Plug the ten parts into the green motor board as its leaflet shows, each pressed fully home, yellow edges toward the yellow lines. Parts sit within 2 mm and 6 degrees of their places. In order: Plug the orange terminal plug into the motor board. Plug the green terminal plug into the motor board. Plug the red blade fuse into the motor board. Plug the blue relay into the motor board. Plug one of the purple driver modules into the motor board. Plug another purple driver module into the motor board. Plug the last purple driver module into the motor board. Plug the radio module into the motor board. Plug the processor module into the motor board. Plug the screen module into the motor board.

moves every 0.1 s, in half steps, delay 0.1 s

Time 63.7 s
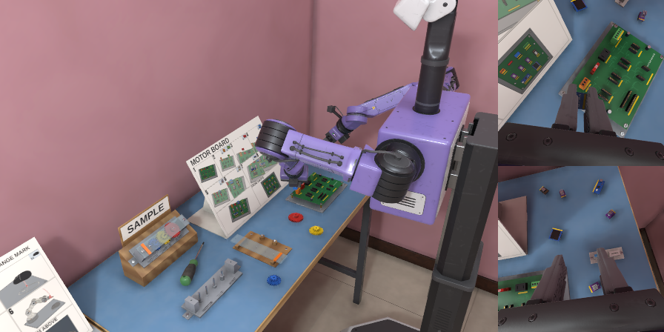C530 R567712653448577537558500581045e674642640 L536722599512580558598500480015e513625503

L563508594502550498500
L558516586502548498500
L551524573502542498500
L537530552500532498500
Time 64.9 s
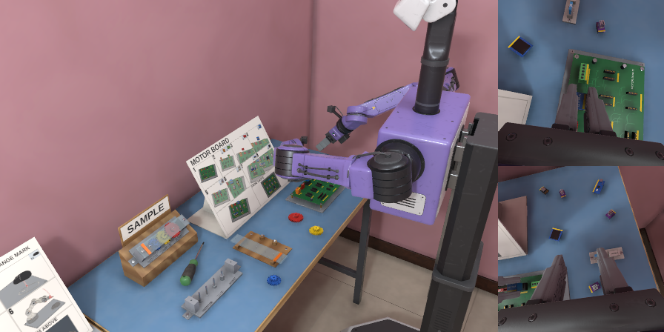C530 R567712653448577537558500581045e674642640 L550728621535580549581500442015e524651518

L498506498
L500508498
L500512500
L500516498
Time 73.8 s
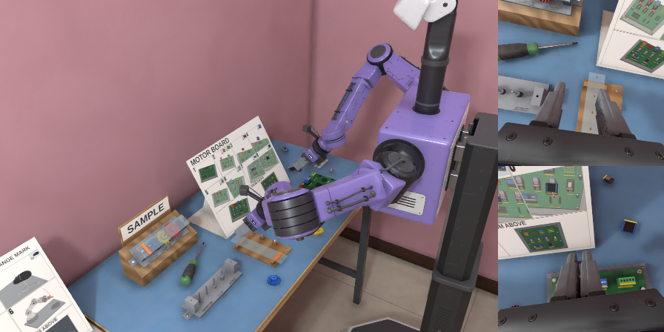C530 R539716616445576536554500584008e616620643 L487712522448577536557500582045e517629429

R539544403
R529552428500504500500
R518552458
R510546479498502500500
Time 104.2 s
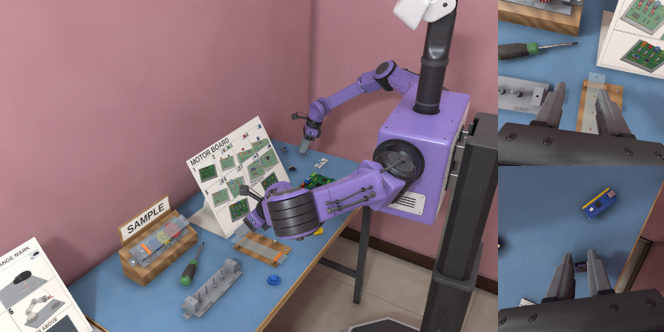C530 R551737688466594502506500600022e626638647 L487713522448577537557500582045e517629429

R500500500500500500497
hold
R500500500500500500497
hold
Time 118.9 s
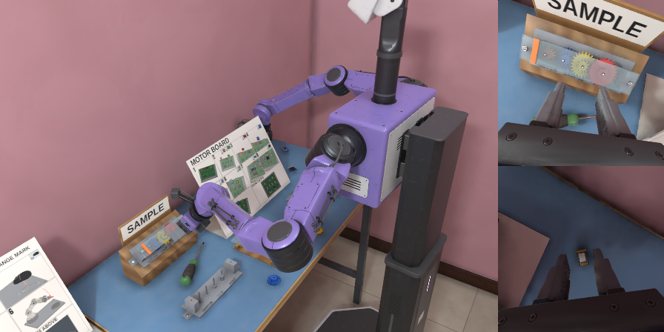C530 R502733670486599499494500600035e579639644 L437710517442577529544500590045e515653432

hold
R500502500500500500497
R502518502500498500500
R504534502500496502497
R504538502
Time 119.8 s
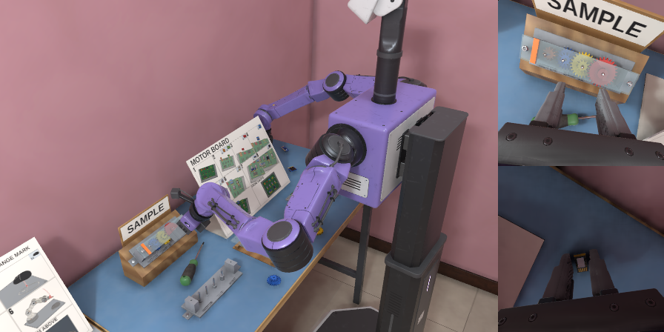C530 R502739671486599499492500600023e578644643 L437710517442577529544500590045e515653432

R500500500500500500497
hold
R500500500500500500497
hold
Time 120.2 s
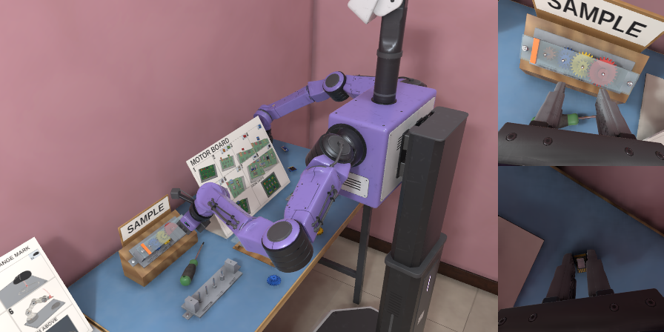C530 R502739671486599499492500600017e578645643 L437710517442577529544500590045e515653432

R500500500500500500497
hold
hold
R500504500
R500506500
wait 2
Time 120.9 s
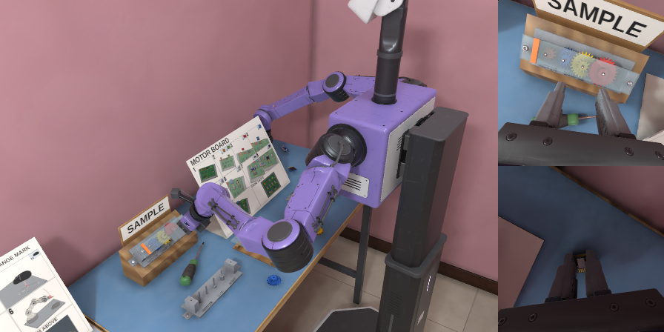C530 R502739671486599499492500600017e578645643 L437710517442576529544500590045e515653432

hold
R502482500500500500492
R502456500500498500492e507456513
R504420500500498500492
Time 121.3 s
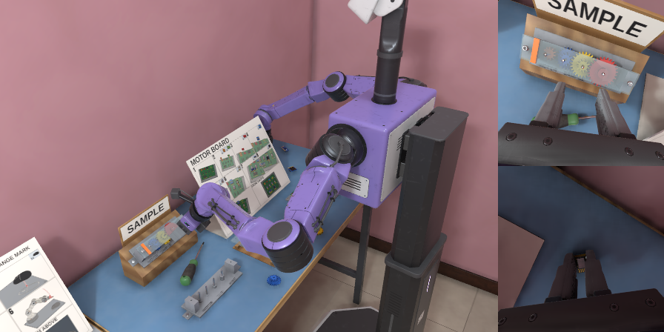C530 R502739671486599499492500600016e578645643 L437710517442577529544500590045e515653432

R510398499500494500500
R531416493498482500500
R553448489498466500500
R572480485498456500500
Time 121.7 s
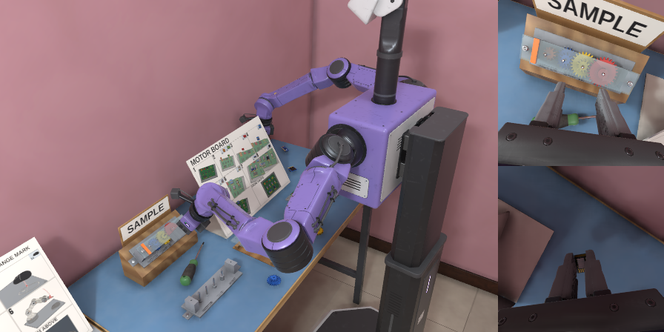C530 R504725670486599499487500599016e581633647 L437710517442577529544500590045e515653432

R582494486500450500500
R584498484500448500500
R586498482500446500500
R584500482498446498500
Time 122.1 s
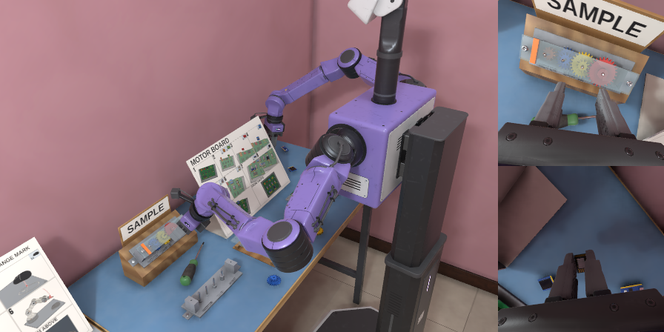C530 R516724668486599495462499593016e592626653 L437710517442577529544500590045e515653432

R584500484500446498500
R586502484500446498500
R586500484500446500500e563480518
R586500484498446500500e563478514
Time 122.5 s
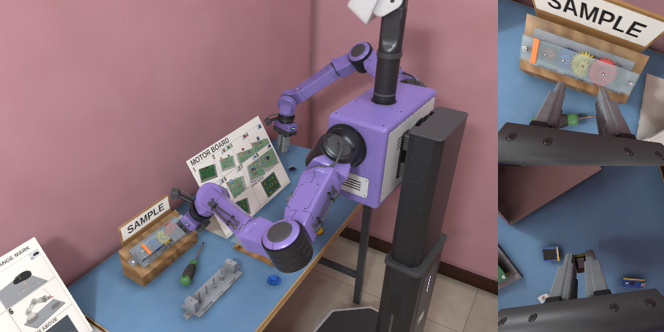C530 R529724666489599492437499578016e602622657 L437710517442577529544500590045e515653432

R586500484498446500500e561482512
R584500484498448498500e561486510
R584500484500448498500
R584500484500448498500
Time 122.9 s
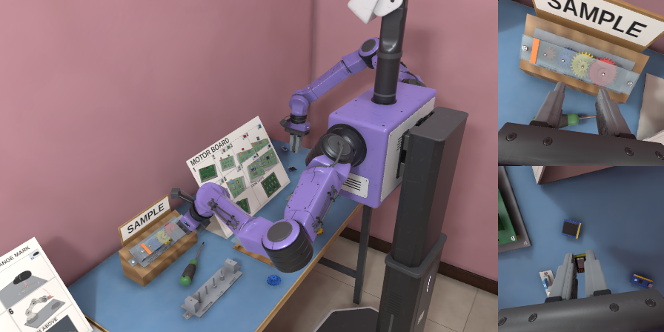C530 R544724663492599488416500554016e615619659 L437710517442577529544500590045e515653432

R586502484500448500500
R586500484500448500500
R586502484500446500500
R584500482500446498500
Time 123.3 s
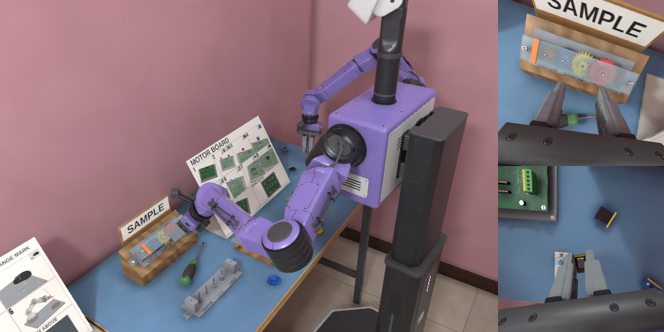C530 R556724661495599487405499532016e623618660 L437710517442577529544500590045e515653432

R582500478500446498500
R581500473500448498500
R577500469500448500500
R574500461500448500500
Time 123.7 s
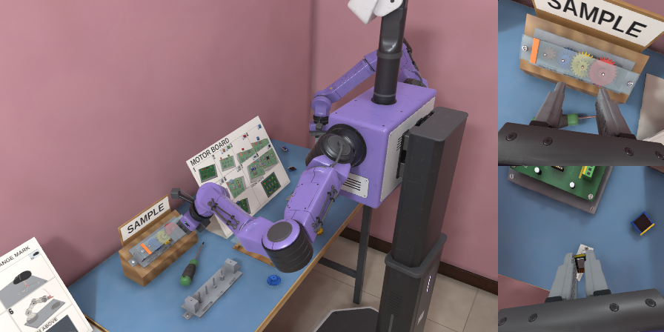C530 R570724656499599486400499500016e636617659 L437710517442577529544500590045e515653432

R567500452500448498500
R552500441500448498500
R533500431500448498500e496480496
R509500425500446498500
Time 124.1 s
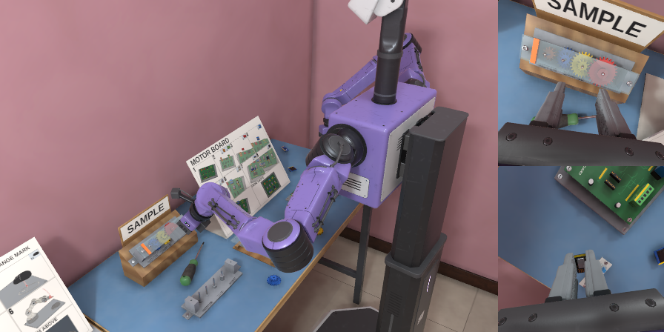C530 R578724649503599487403499476016e641616658 L437710517442576529544500590045e515653432

R487500424500446500500
R473502425498448500500
R465502426498448500500
R461504428498448500500
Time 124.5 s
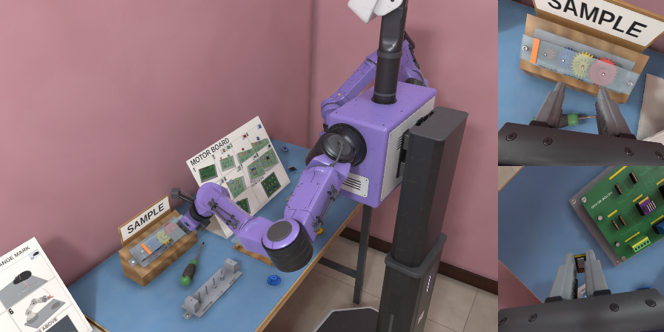C530 R577724638507599488414500449016e634613658 L437710517442577528544500590045e515652432

R458508430500448500500
R458516434500448502500
R461524440500452502500
R474530455498462502500
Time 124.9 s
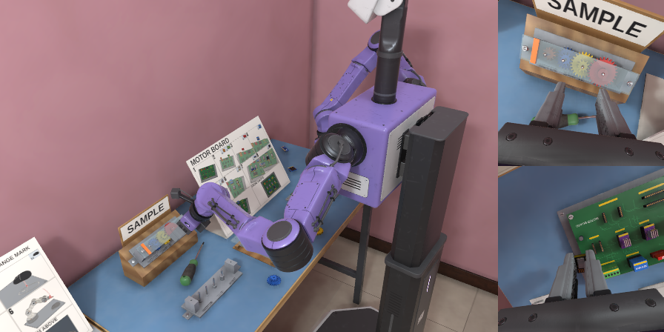C530 R570725627511599491431501427016e620611658 L437710517442577528544500590045e515652432

R484532474498476502500
R495526487
hold
R500506498500498500500
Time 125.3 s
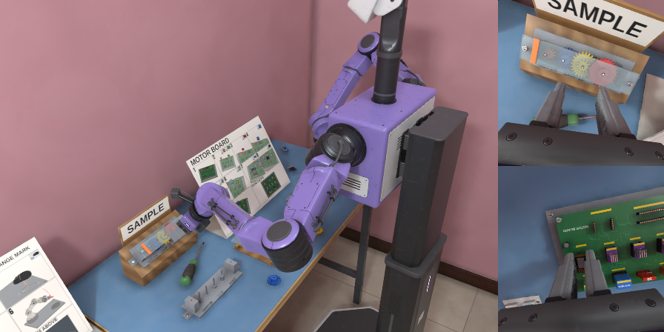C530 R568730623511599491442499419016e611614657 L437710517442577529544500590045e515652432

hold
hold
hold
R500502500
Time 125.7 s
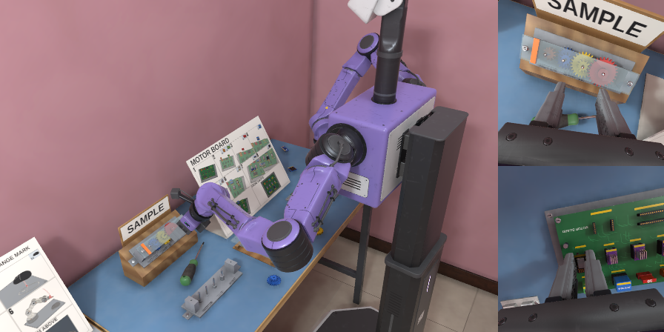C530 R568730623511599492442500418016e610614657 L437710517442577529544500590045e515652432

R500504500500500498500
R500504500497500492500
R500504498491500485500
R500506498
R500508498493500491500
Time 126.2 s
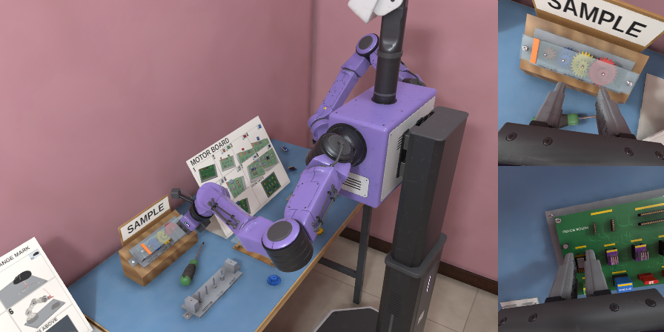C530 R568731623515598490442500418016e609615657 L437710517442577529544500590045e515652432

R498508502
R496506504
R498506504505500507500
R500510502511500515500
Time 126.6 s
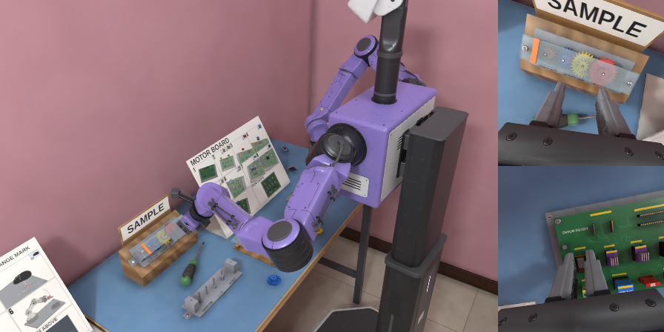C530 R567732623519597487442500418016e608617657 L437710517442576529544500590045e515652432

R500512500511500515500
R500514500
hold
R500510500500500502500
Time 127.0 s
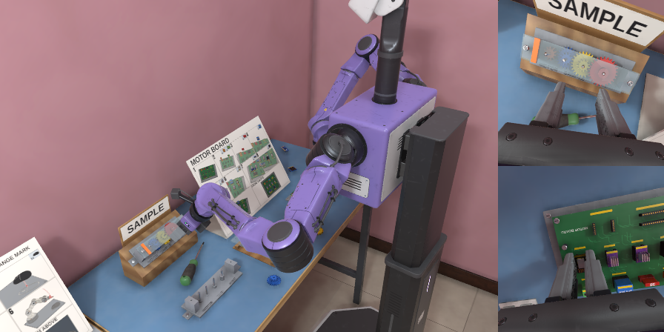C530 R568732623512599492442501418016e608616657 L437710517442576529544500590045e515652432

hold
hold
hold
R500516500
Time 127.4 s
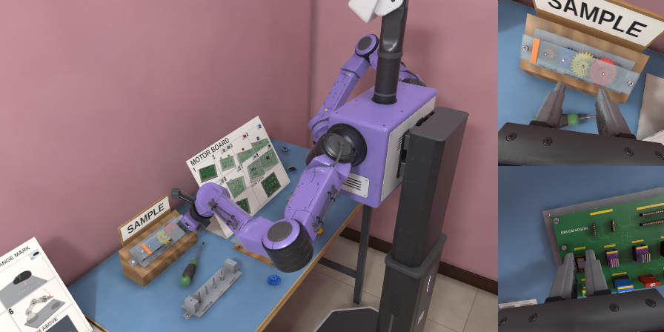C530 R568732622512599492442501418016e608616657 L437710517442576529544500590045e515652432

R500522500
hold
hold
hold
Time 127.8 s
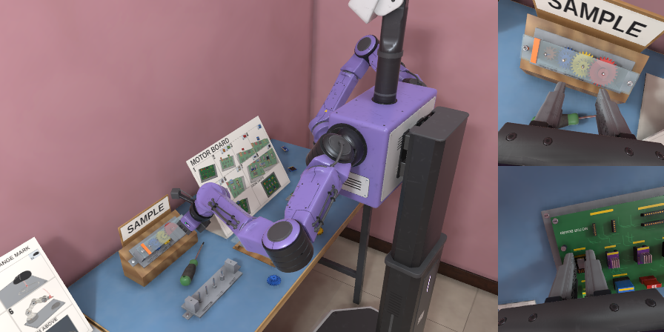C530 R568733622511599493442500418016e608616657 L437710517442576529544500590045e515652432

hold
R500508502
R500502502498500500511
hold
R500500500
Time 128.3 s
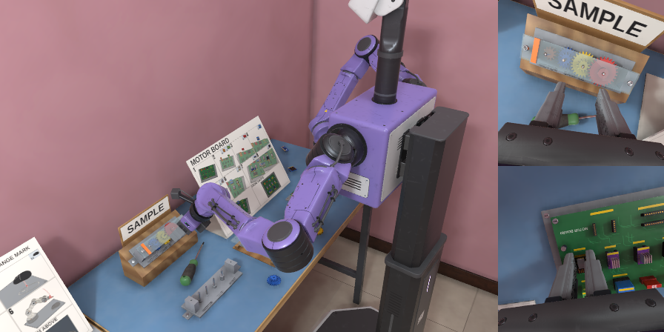C530 R568733622511599492442500418024e608616657 L437710517442576529544500590045e515652432

hold
hold
R500488500
R500478502500502500500
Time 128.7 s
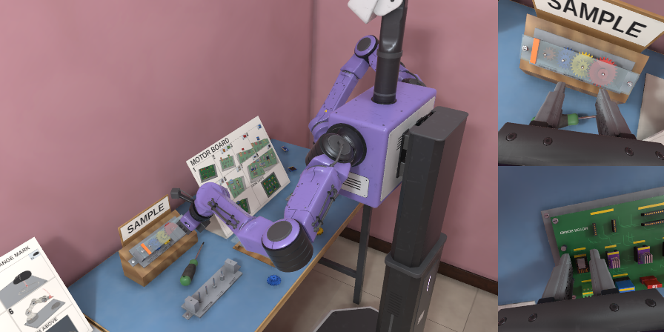C530 R568733622511599492442500418027e608616657 L437710517442577529544500590045e515652432

R498470504498512500500
R495466506496524500500
R493468513494538499500
R488472521492546499500
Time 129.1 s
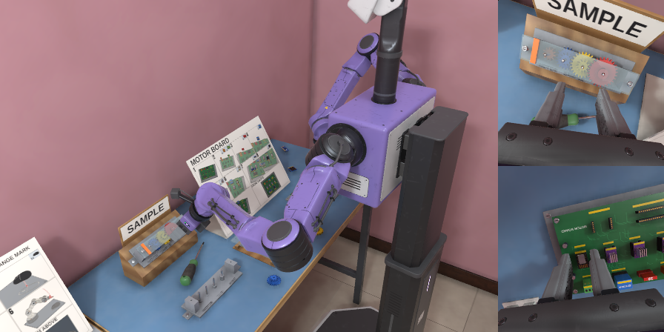C530 R567730623511599490438499421027e611614657 L437710517442577529544500590045e515652432

R485478529492550499500
R483484533492552499500
R481488534492552499500
R481490534492552501500
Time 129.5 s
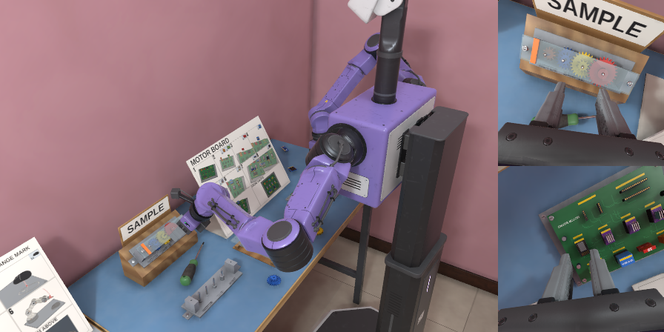C530 R565726627508598484420497439027e618615659 L437710517442577529544500590045e515652432

R481492534492552501500
R481492536492552501500
R479494536492552499500
R479494536492552499500
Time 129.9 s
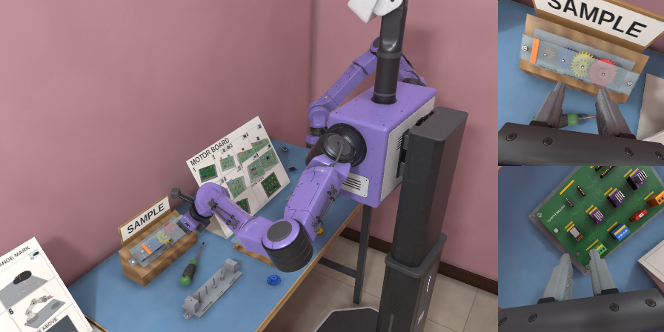C530 R562724632502598478407494464027e624617660 L437710517442577529544500590045e515652432

R479496536492552499500
R479496536490552501505
R480496538492552501500
R480498538492552501500
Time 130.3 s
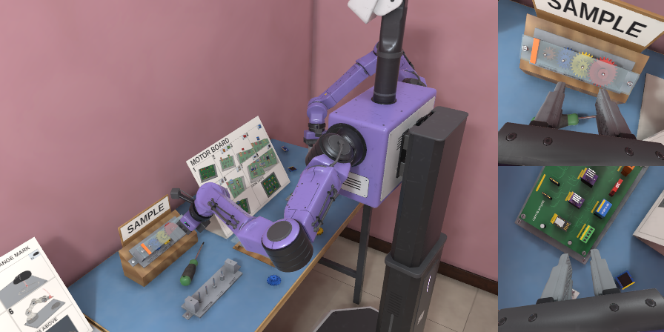C530 R559723638496597474401494492032e627619660 L437710517442577529544500590045e515652432

R480498538492552499500
R478498538492552499500
R478498538492552499500
R478498538492552501500
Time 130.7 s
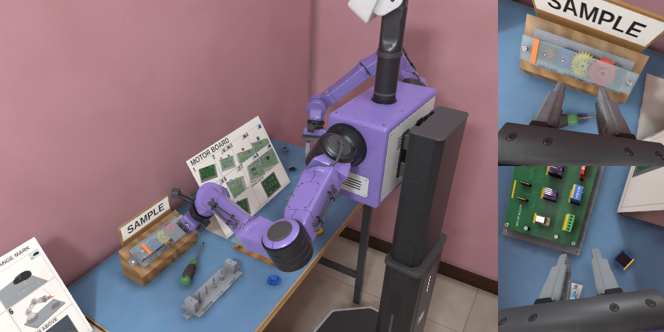C530 R555723644488595472403494524032e630622661 L437710517442577529544500590045e515652432

R478498538492552501500
R478498538490552501507e504506500
R478498540492552501500
R478500540492552499500
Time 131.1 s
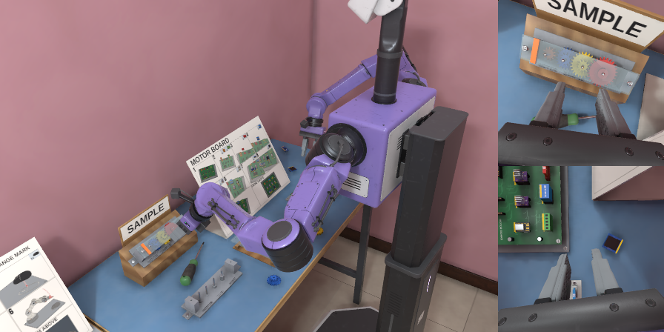C530 R552723649480594472412496547033e632623661 L437710517442577529544500590045e515652432

R478500540492552499500
R480500540492552499500
R480498540494554503500
R480498542495552506500
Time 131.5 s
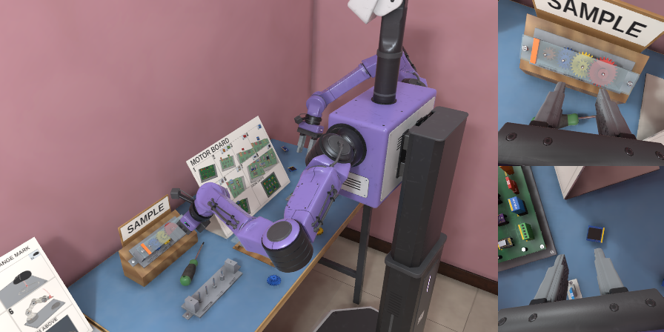C530 R549723656473593474428499570039e632624661 L437710517442577529544500590045e515652432

R478498544499552508500
R478500544501552508500
R478500544501552508500
R480500544501552508500
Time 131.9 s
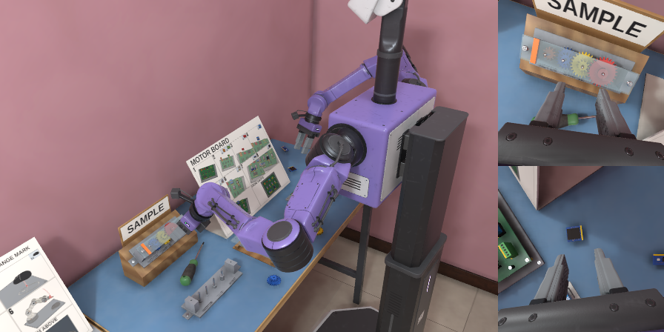C530 R545723663463591483454498589039e633624661 L437710517442577529544500590045e515652432

R480498544503552508500
R480498544503552508500
R480498544503552508500
R480500544503554508500
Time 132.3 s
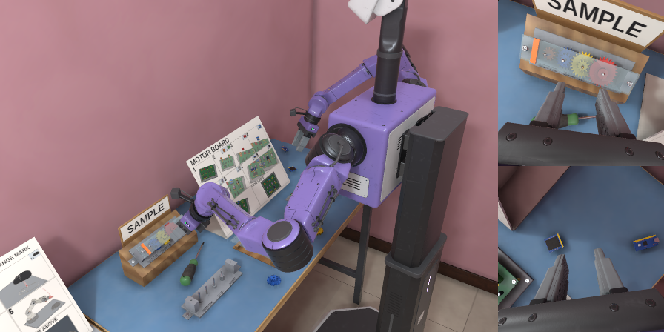C530 R543723669457590494477495597039e632623661 L437710517442577529544500590045e515652432

R480498546503554508500e457460492
R482500544503554510500e447462491
R482500546501552510500e451470491
R482500544501552508500e464490497
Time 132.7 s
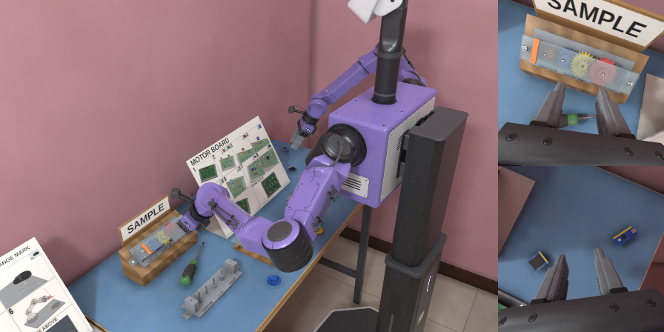C530 R539723677453588510509493599039e624617660 L437710517442577529544500590045e515652432

R484500547501552508500
R484500547503554508500
R486502547503554510500
R484502547503554510500
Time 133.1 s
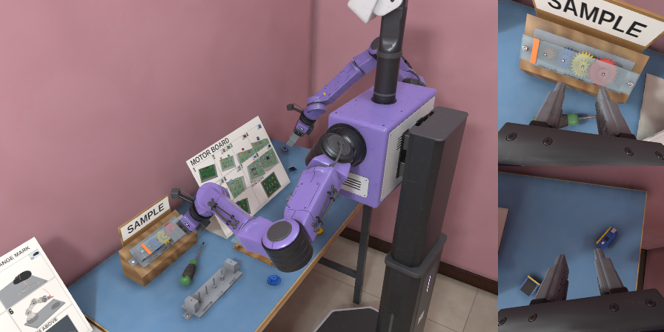C530 R537723683454586522532494594039e622618660 L437710517442577529544500590045e515652432

R484504547503554510500
R486504545503554508500
R486506545503554508500
R488508543503554508500
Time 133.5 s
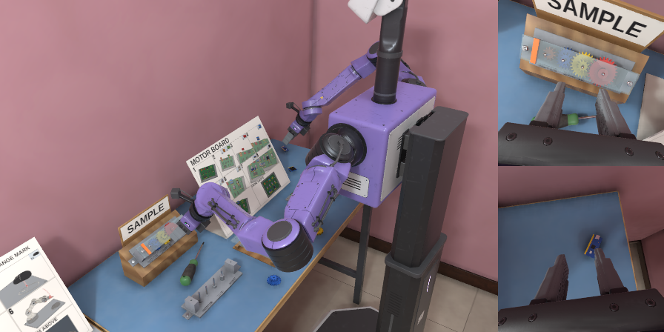C530 R534724690458583536558495581039e620623661 L437710517442577529544500590045e515652432

R488512541503552508500
R490516539503552508500
R489520535503552510500
R493524531503550508500
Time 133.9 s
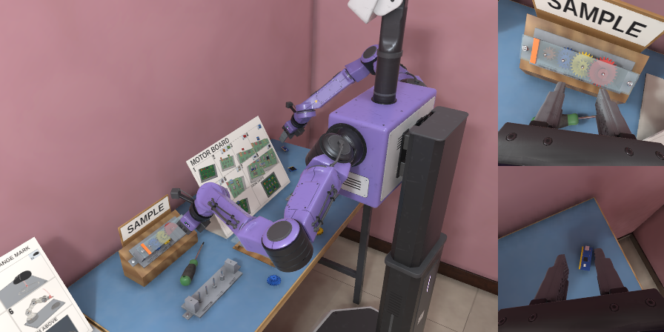C530 R533725697466581548579496561039e615627661 L437710517442577529544500590045e515652432

R496528522501540506500
R499530512502528504500
R500524504
hold
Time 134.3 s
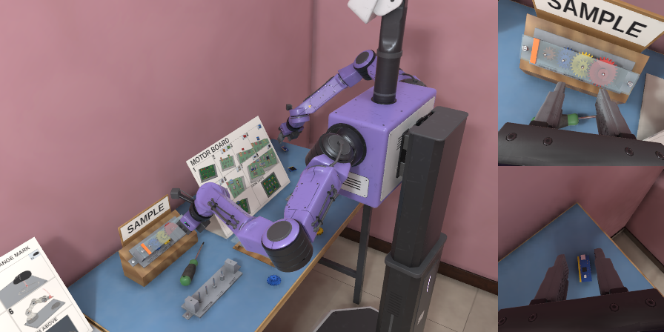C530 R532730701476579556591499540039e608632660 L437710517442577529544500590045e515652432

hold
hold
hold
R502520500500502500497
R502538498
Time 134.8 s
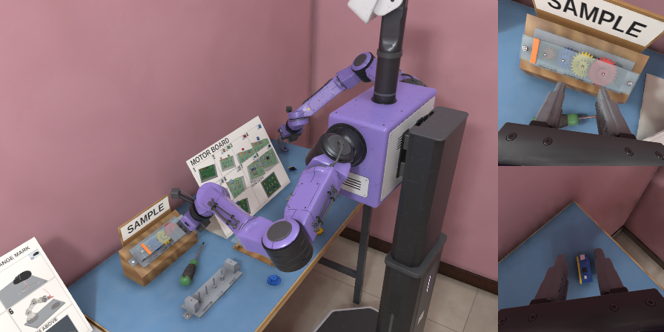C530 R532731701477579557592500539039e607633659 L437710517442577529544500590045e515652432

R502544498
R500534498500500502497
R500520500
R500508500500500500497
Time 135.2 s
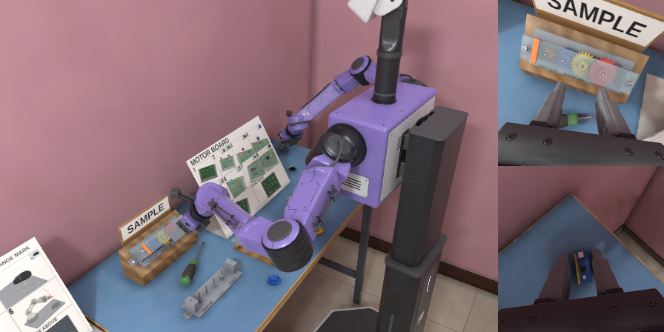C530 R532737701477579557593500538033e605636659 L437710517442577529544500590045e515652432

R500504500500500500500
R500502500500500500497
hold
R500500500500500500497
